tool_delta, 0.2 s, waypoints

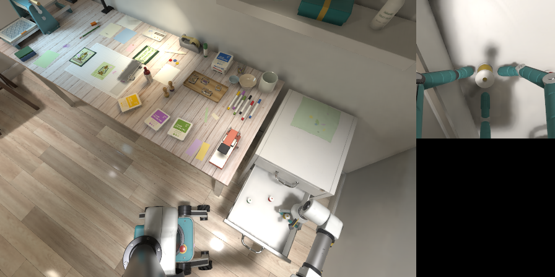R 422 1108 55, 0 100 0, -24 0 97, 44, tips 0 -28 200, 25 14 199, -25 14 199. Base. Camera 1139, -1 91 42, 100 1 0

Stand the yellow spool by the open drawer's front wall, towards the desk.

R506496500500500501501t500500500i499500500m501500500 B500500500
